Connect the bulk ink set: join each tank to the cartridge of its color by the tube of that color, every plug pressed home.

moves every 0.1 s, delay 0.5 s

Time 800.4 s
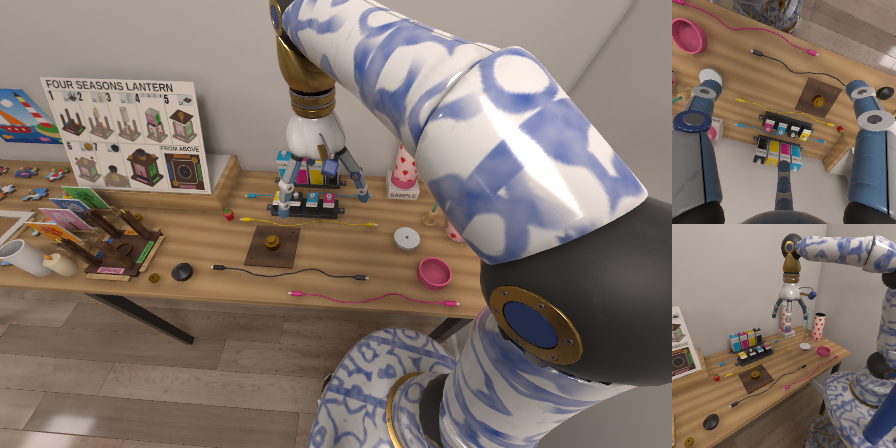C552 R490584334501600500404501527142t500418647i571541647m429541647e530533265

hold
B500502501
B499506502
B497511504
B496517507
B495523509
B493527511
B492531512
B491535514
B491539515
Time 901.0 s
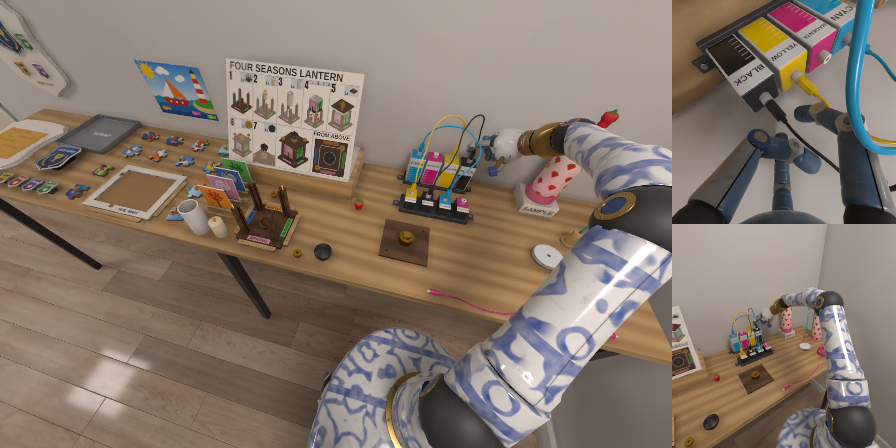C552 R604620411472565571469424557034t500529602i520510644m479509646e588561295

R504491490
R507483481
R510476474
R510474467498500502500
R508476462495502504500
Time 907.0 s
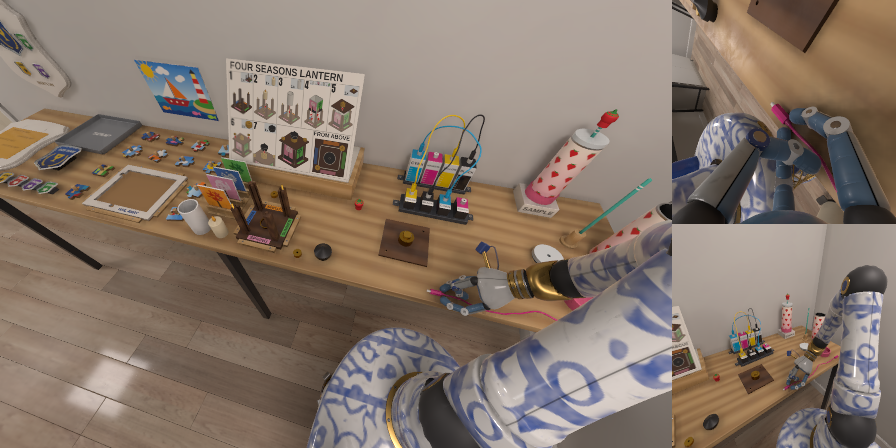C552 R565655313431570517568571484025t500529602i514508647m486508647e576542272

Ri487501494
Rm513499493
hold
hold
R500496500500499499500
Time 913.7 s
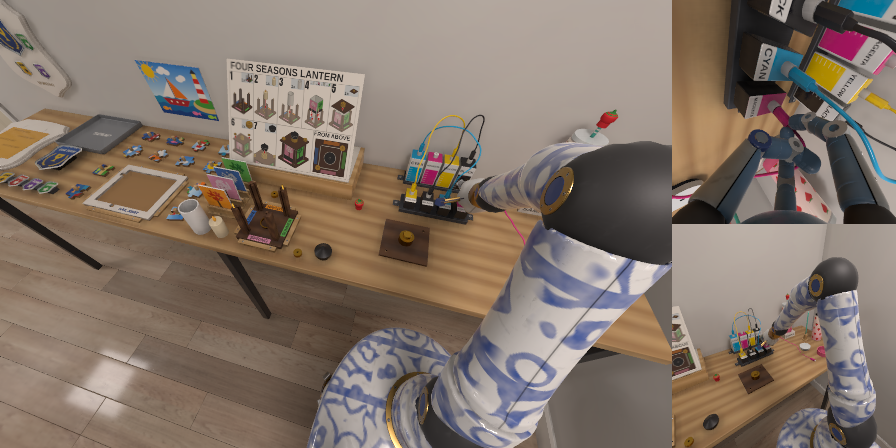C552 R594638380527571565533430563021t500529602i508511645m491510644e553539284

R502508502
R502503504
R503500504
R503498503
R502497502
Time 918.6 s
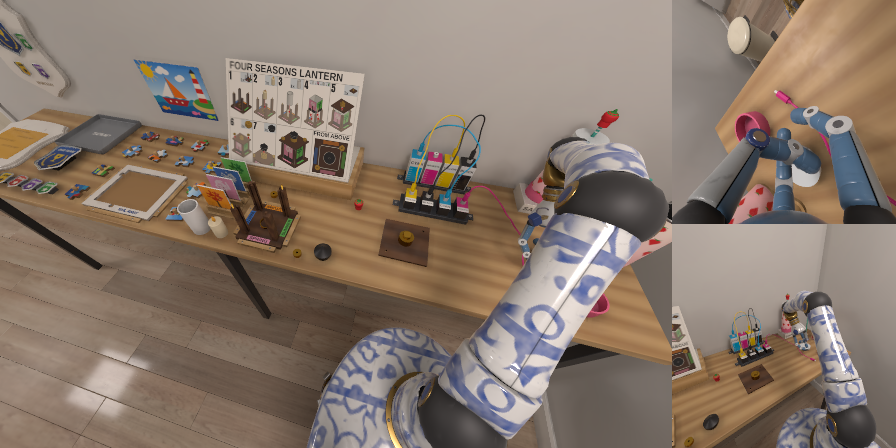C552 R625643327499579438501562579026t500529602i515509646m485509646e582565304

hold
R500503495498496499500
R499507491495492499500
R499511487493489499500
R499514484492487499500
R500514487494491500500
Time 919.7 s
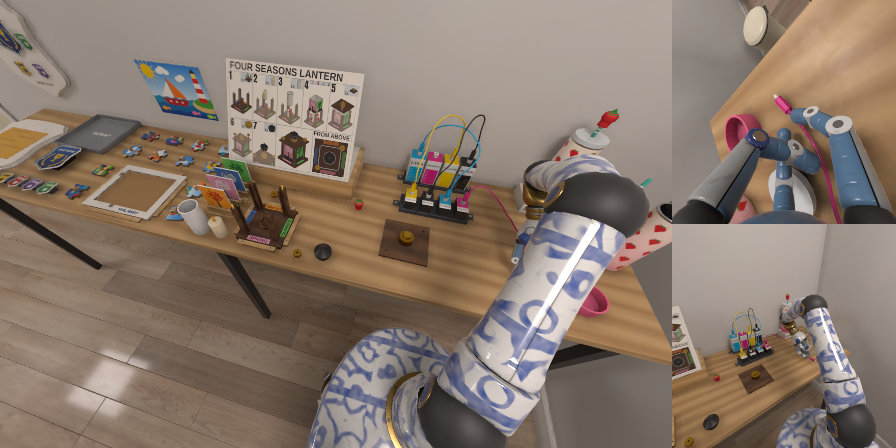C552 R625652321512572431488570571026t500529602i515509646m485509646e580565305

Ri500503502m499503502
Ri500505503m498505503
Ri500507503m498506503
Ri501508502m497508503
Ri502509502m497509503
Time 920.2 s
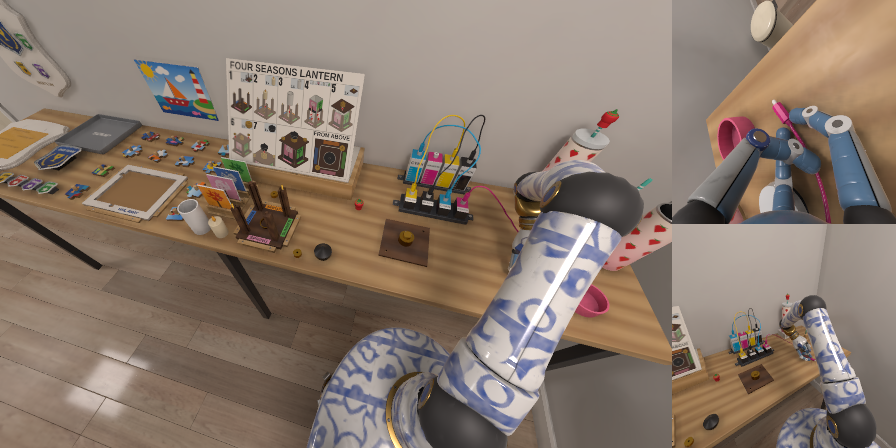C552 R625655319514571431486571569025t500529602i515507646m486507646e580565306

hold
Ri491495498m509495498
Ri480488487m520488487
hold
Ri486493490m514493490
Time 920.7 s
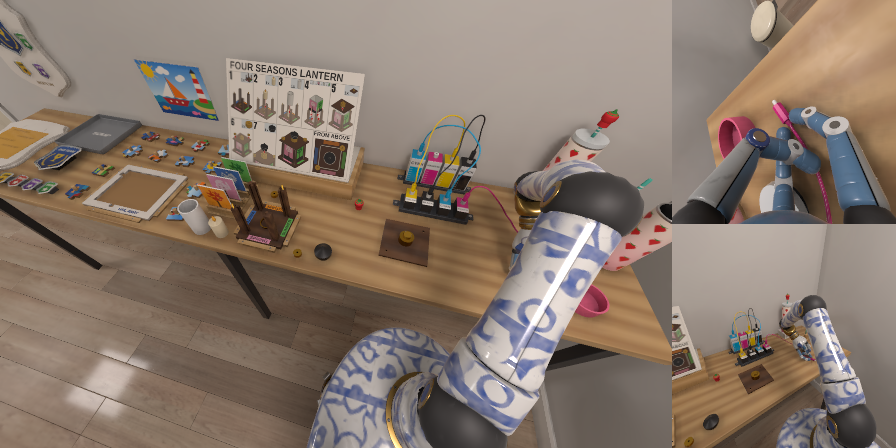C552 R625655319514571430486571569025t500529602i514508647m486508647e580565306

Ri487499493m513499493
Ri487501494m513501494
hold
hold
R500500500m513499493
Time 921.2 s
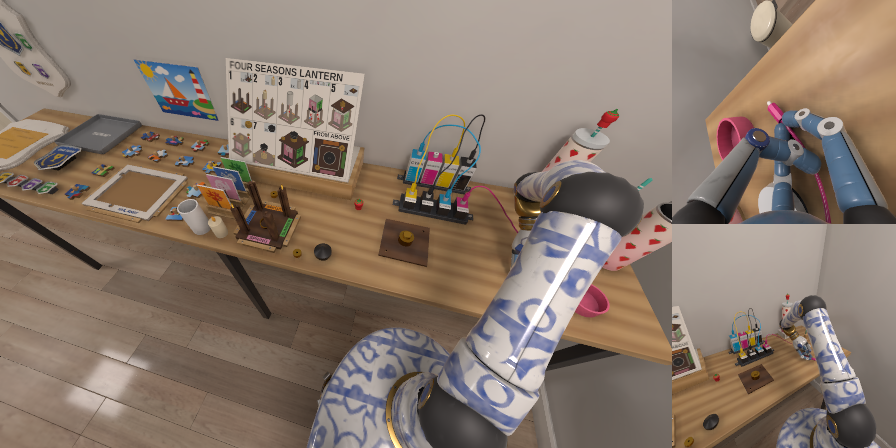C552 R625656319514571430486571569014t500529602i508499643m492499643e580565306

hold
hold
R499495500
R498489501501501499500
R495478503504502496500
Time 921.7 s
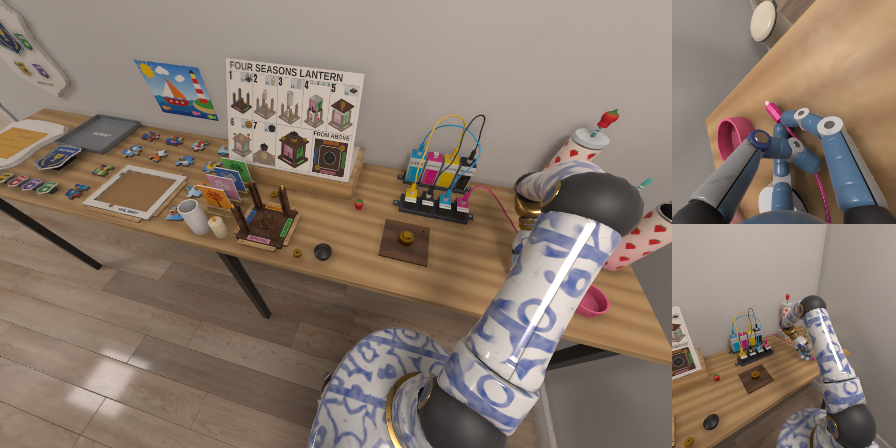C552 R625656319513571431486571569014t500529602i508500643m492500643e580565306

R489467505508503494500
R477461509511505492500
R466461513513507490500
R456463516514507490500
R449465517514508490500
R446466518514508490500
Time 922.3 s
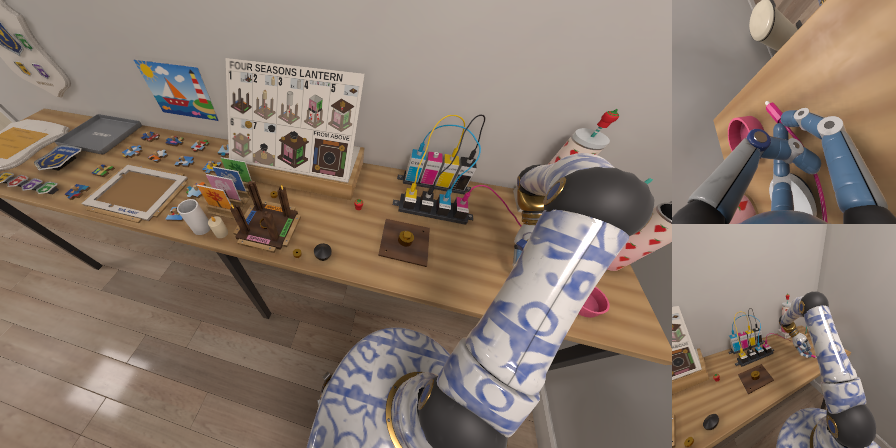C552 R623646320516574435492567574014t500529602i508500643m492500643e576558301

R446466519515508491500
R448468522515509492500
R451469527516509492500
R457472536517510492500
R462473543518510492500
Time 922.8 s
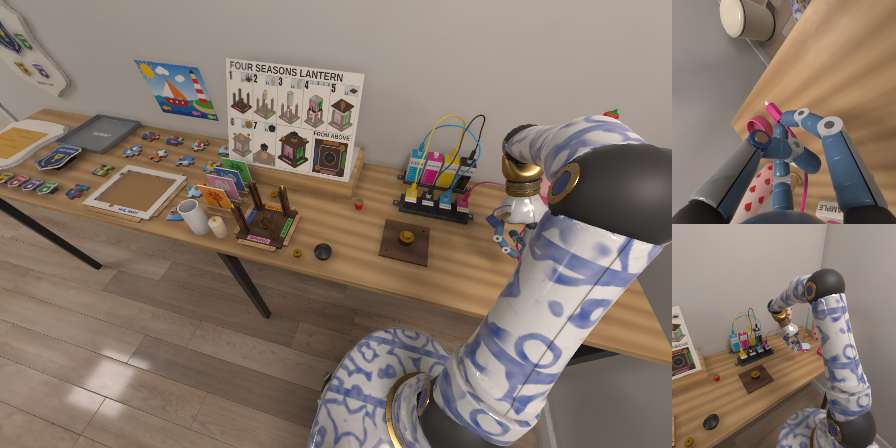C552 R599626329525585454514544589014t500529602i508500643m492500643e558542287

R465476547519510493500
R466476548520510493500
R469477550521510493500
R474479553522511494500
R484482557523511495500
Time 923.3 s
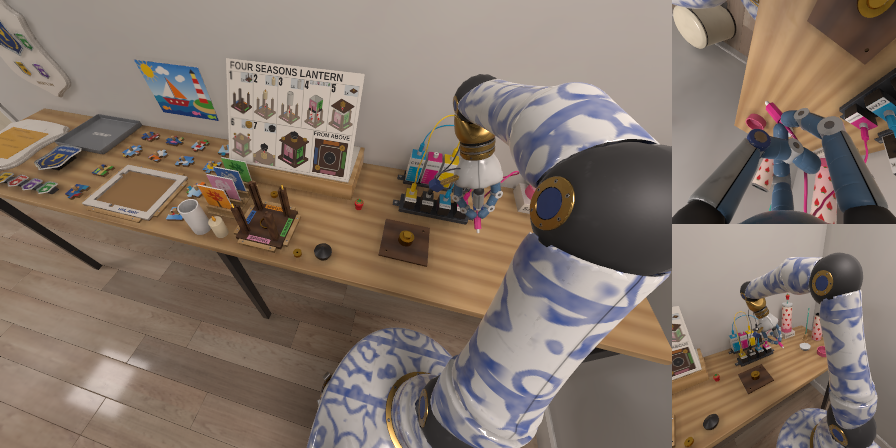C552 R574610348534591478535510593014t500529602i508500643m492500643e547538282

R493486560524511495500
R500488562525510495500
R504489562525510496500
R510492559522508498500
R517495555519506498500
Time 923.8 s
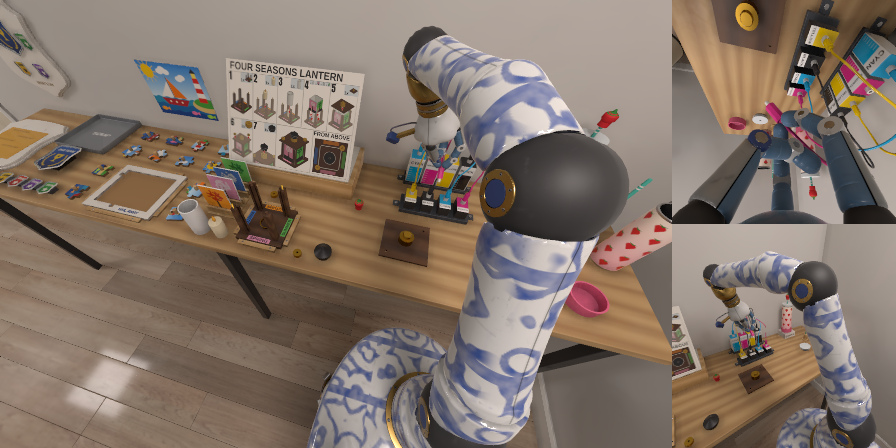C552 R559598377543590506552469580014t500529602i508500643m492500643e541542292

R526499546515505498500
R531504535511503498500
R532512522507501499500
R529519510
R521526501501500499500e512494494
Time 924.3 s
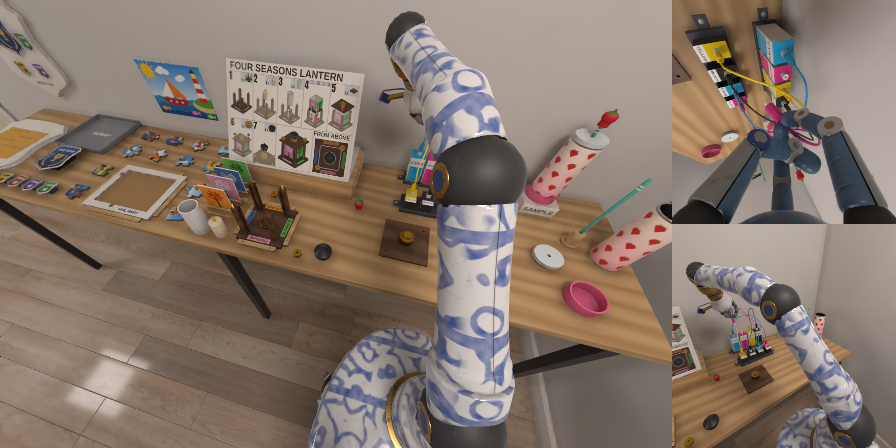C552 R561592407550581531562441553014t500529602i508500643m492500643e538552306

R511531496
R504529495
R502526496
R501520498
R500513499
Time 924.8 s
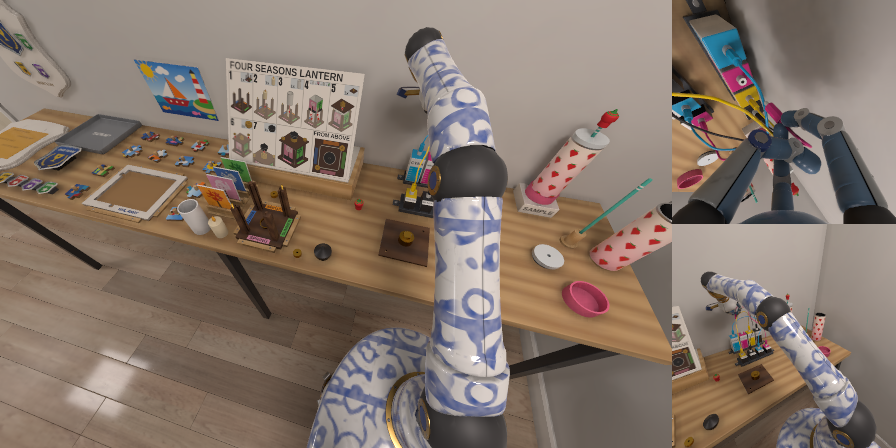C552 R576600420553575539563434541014t500529602i508500643m492500643e543561314

R500505499
hold
hold
hold
hold
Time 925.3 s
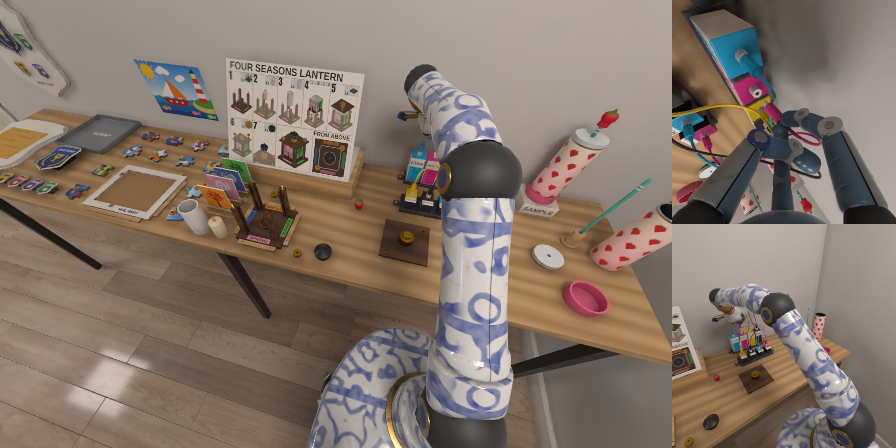C552 R577613419553575540563434541014t500529602i508500643m492500643e543559312

R500500500
hold
hold
hold
hold
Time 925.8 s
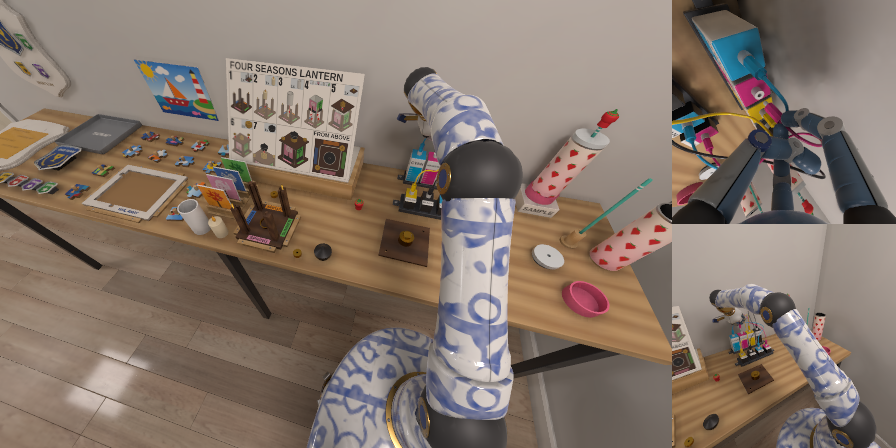C552 R577613418553575540563434541014t500529602i508500643m492500643e543558312

R501504500501500500500
R501507500502500500500
R501509500503500499500
R502511500
R503509500
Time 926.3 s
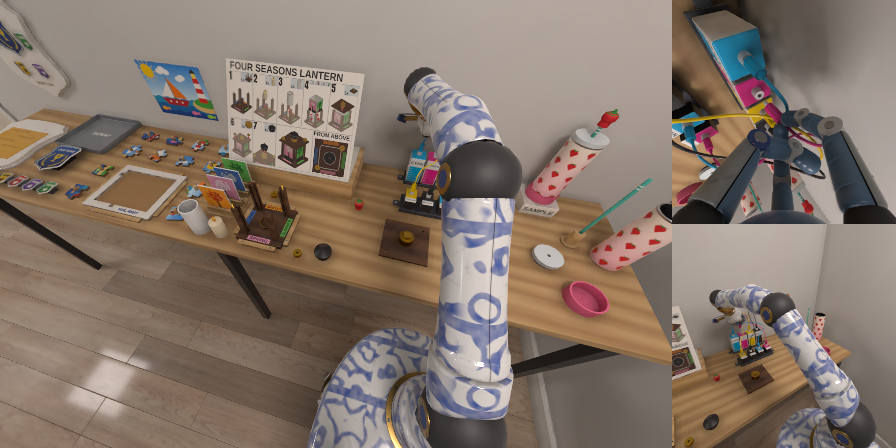C552 R577613419553575540563434541014t500529602i508500643m492500643e543558312

R503506500501500500500
R502504499
R499504499
R498505499
R498506499
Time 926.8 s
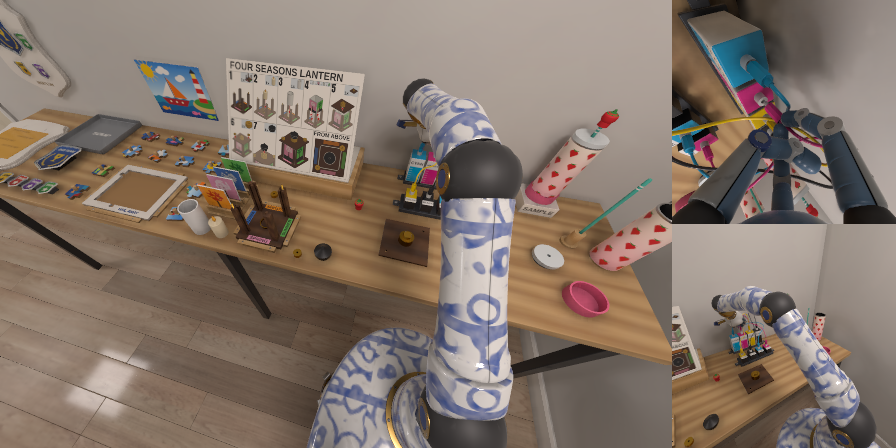C552 R578617419554573542562432539014t500529602i508500643m492500643e543558312

R498507499
R499508500
hold
Rm513494492
hold
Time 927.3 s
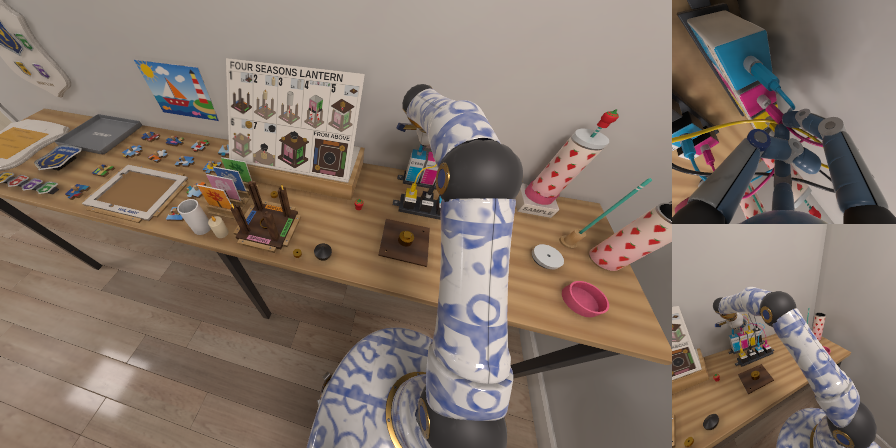C552 R578619418554572543562431538015t500529602i508503644m492503644e542557312

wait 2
R499508500
R499510500
R498513499
R498516499
R498517500
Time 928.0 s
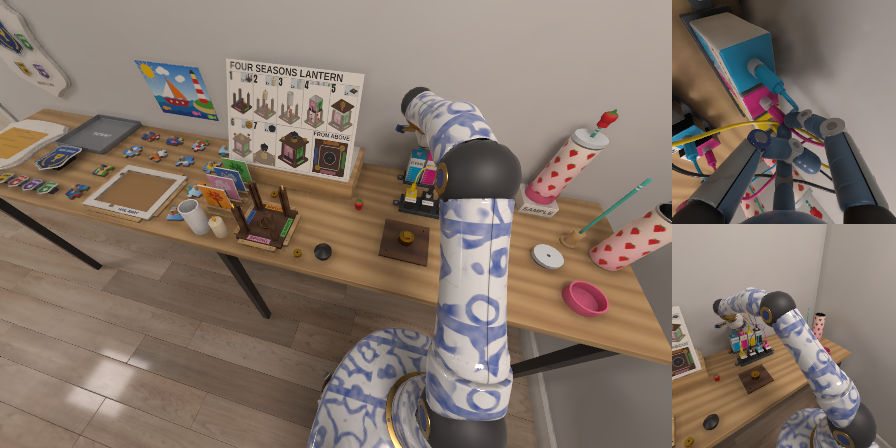C552 R577620418554572543562431538016t500529602i508505644m492505644e542557312

R499516500
hold
R501515501
hold
R502514502
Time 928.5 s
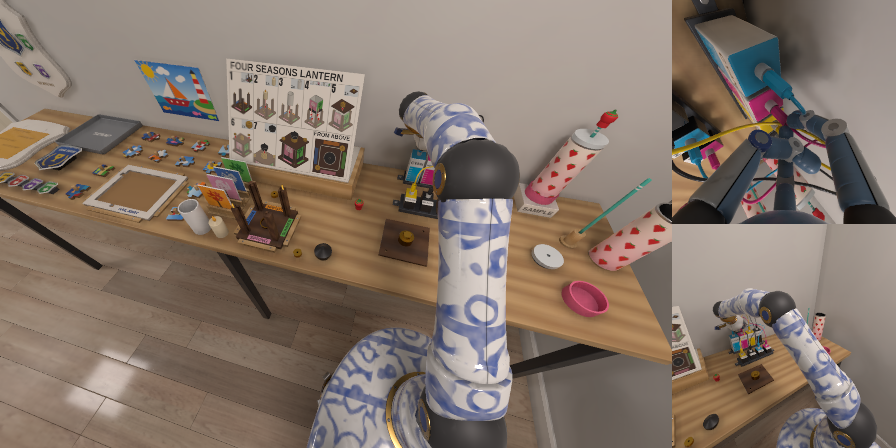C552 R576622418554571544561430537019t500529602i509509645m492509644e541557312

hold
hold
R503511502
R504508502
R505504502
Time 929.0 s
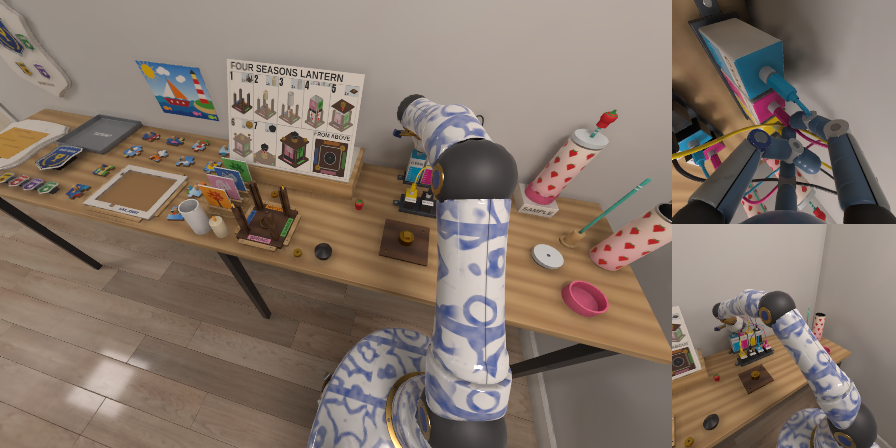C552 R576623418555571544561430537022t500529602i509510645m492511644e541557312

R505500502
R504498502
R503497501
R502498500i486498493m513496493
Ri486500494
hold
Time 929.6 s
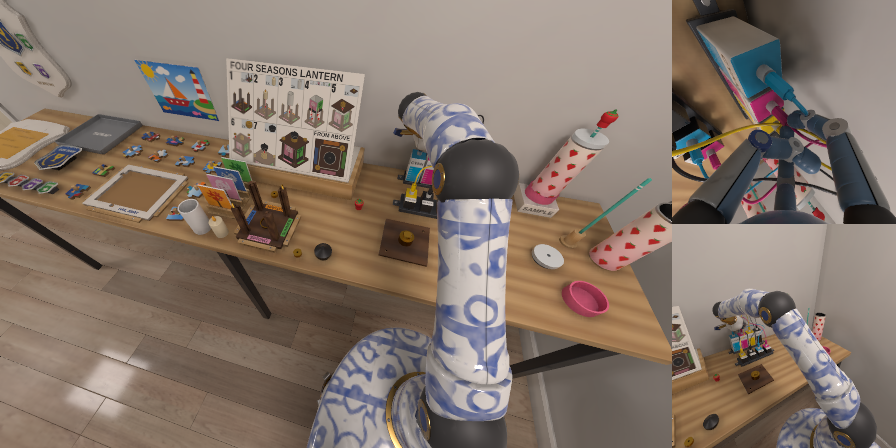C552 R576622418554572544561431538017t500529602i509506644m492506644e541557311

hold
hold
Ri504503499m494504500
Ri513508498m485509500
Rm487508498
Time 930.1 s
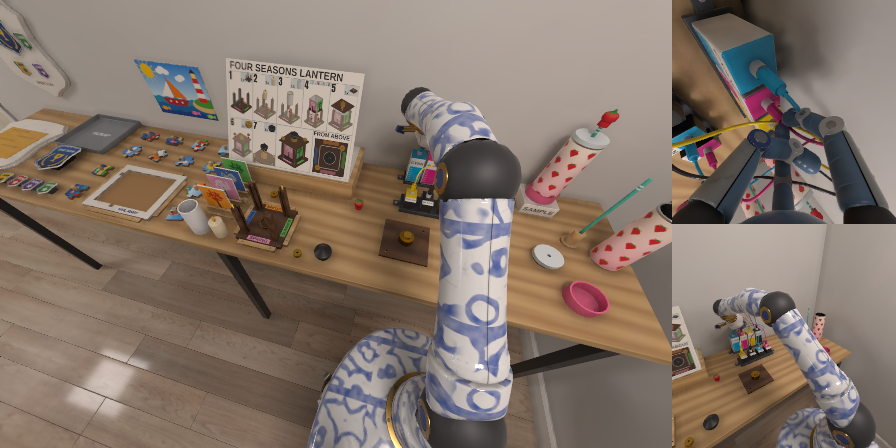C552 R577621418554573543562432538015t500529602i509501643m492502643e542557311

Ri513508499m487507501
Ri502502503m499502503
Ri496500504m504499504
Ri494498504m506498503
Ri495499502m505498501
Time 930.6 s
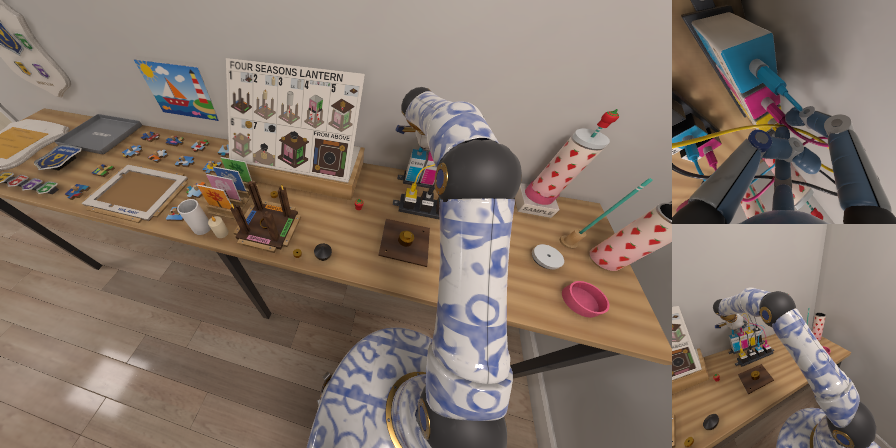C552 R577621418554573543562432538025t500529602i515505642m485507643e542557311

Ri497499501
hold
hold
R497496498
R493490494
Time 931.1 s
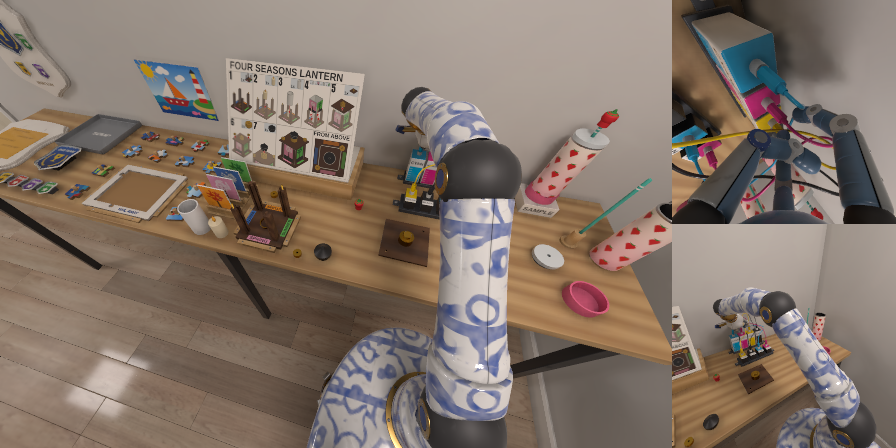C552 R577621418554573543562432538028t500529602i517509646m483509646e542557311

R487483490
R483477486
R479472484
R478470482
R477469482
R478469482
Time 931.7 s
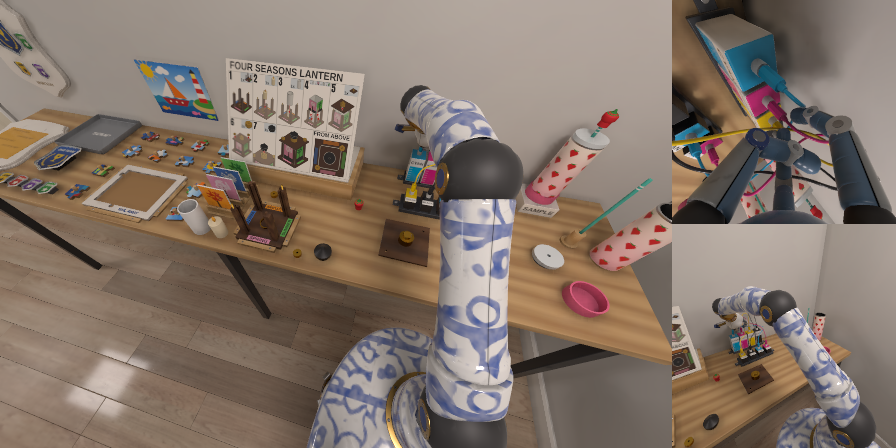C552 R575618416554573543562431538026t500529602i515508646m485508646e541555309

R483476486
R489485491
R495493496
hold
hold
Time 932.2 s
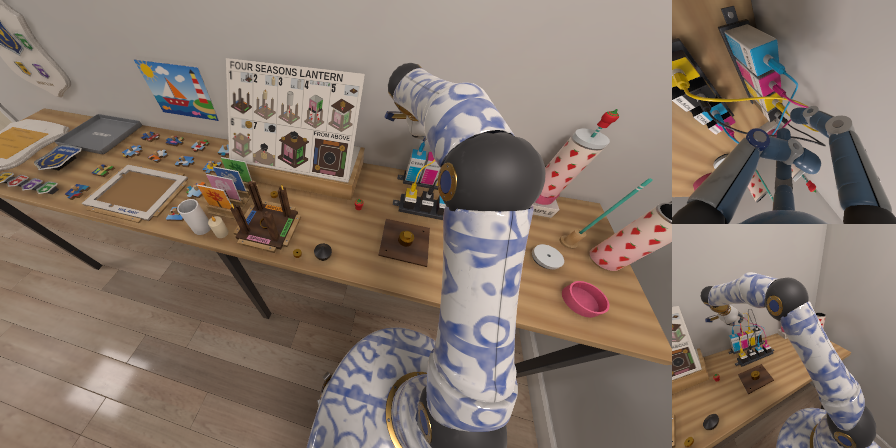C552 R563602407554572543562431538026t500529602i515508646m485508646e537546298

hold
R498499492499500501500
R495497482
R491495467498500502500
R487493455497500504500
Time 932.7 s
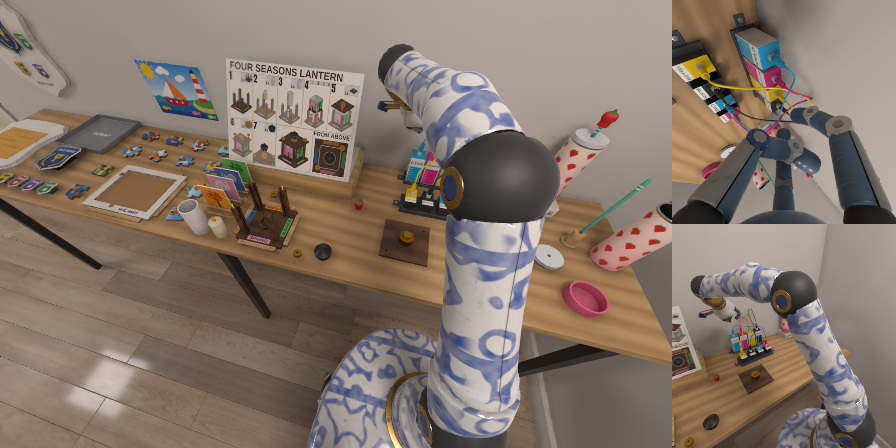C552 R559596403554573543562431538026t500529602i515508646m485508646e536545296

R486492448496500505500
R486492445495501505500
R486492446495501505500
R486492450496501504500
R490494462497500503500
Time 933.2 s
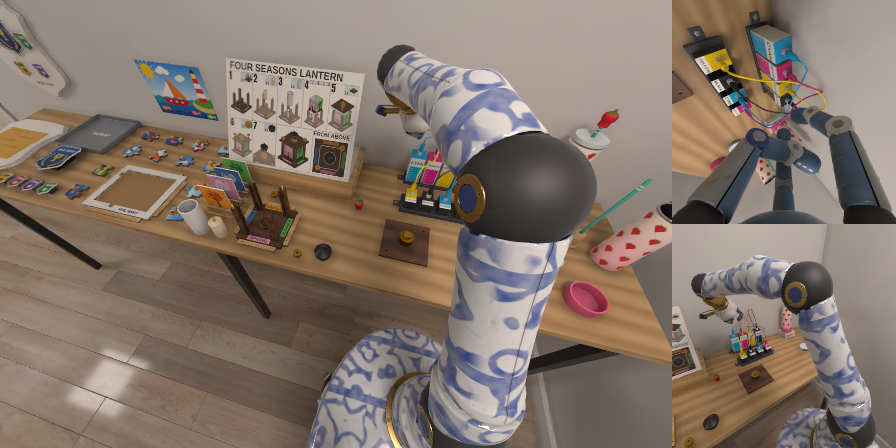C552 R555594390551575541564434540026t500529602i515508646m485508646e536538284

R494497476497500503500
R497499489
R499499497
hold
hold
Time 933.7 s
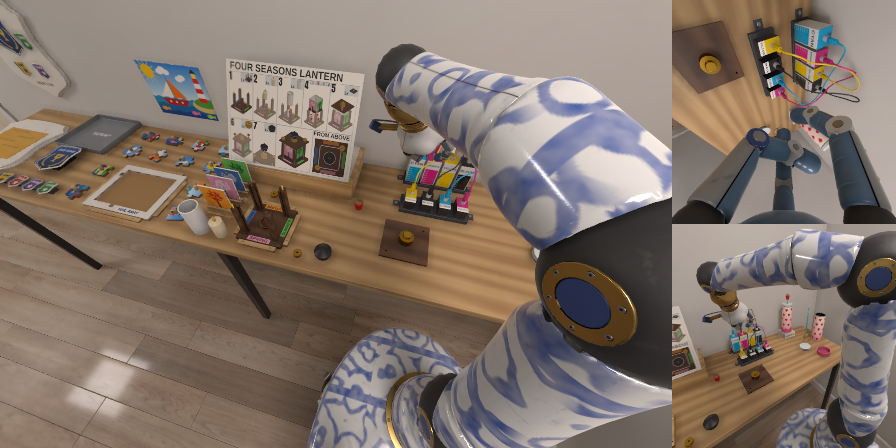C552 R548590365546581537568441543026t500529602i515508646m485508646e538533264

Rt500496511i509506501m491506501
Rt500481531i519512501m480512501
Rt500465540i521513501m479513501
Rt500467527i522513500m478513500
Rt500465516i517510499m483510499
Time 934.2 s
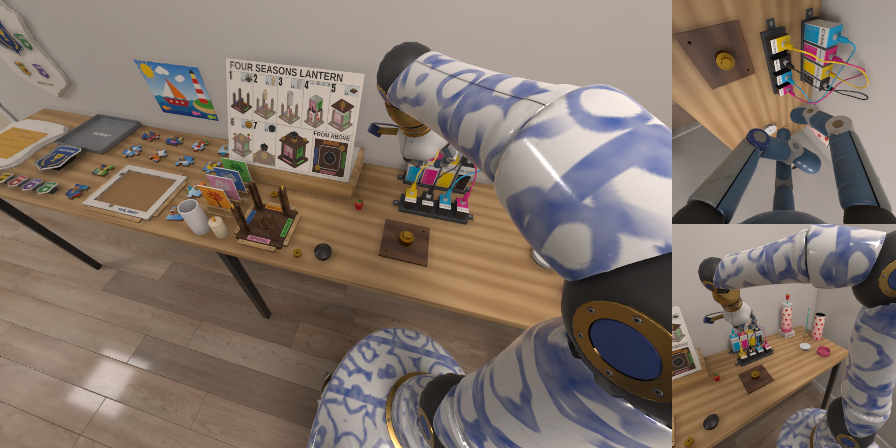C552 R547590360544582535569443545026t500529602i515508646m485508646e539532259

Rt500467507
Rt500465505
Rt500466501m498501500
hold
hold
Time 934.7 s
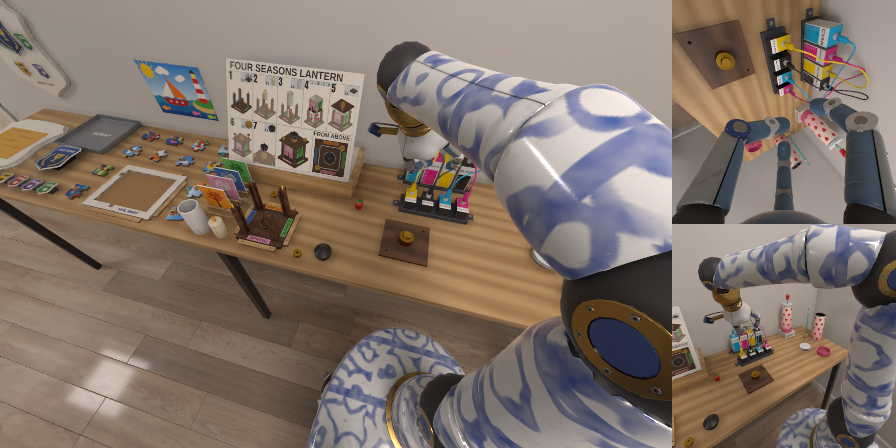C552 R547590360544582535569444545054t500491643i541524647m459524647e539532259

hold
hold
hold
hold
hold
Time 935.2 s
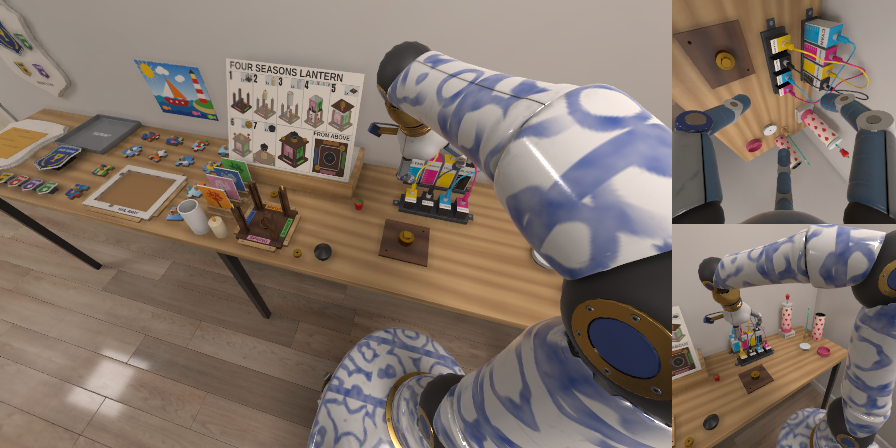C552 R547590360545582535569444545091t500448647i547527647m453527647e539532259

hold
hold
hold
hold
hold
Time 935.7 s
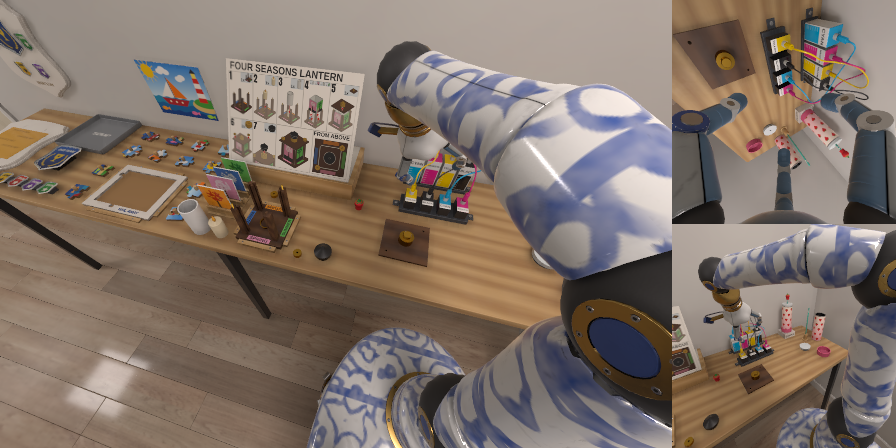C552 R547590360545582535569444545092t500446647i547527647m453527647e539532259

hold
hold
hold
hold
hold
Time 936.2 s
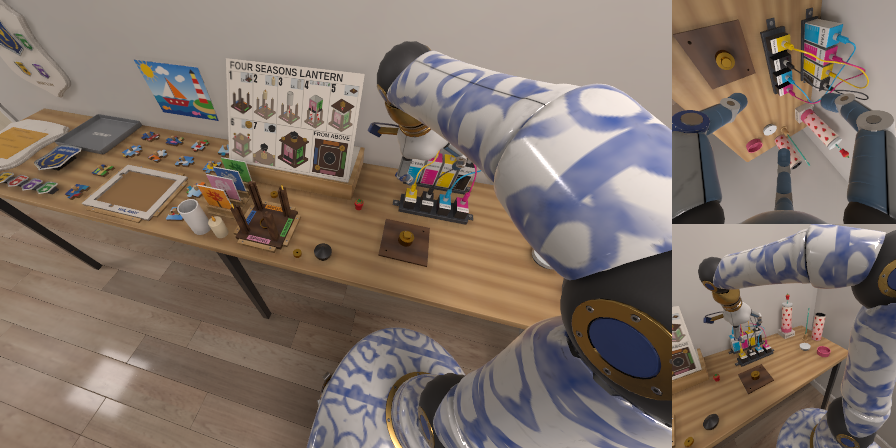C552 R547590360545582535569444545092t500446647i547527647m453527647e539532259

done
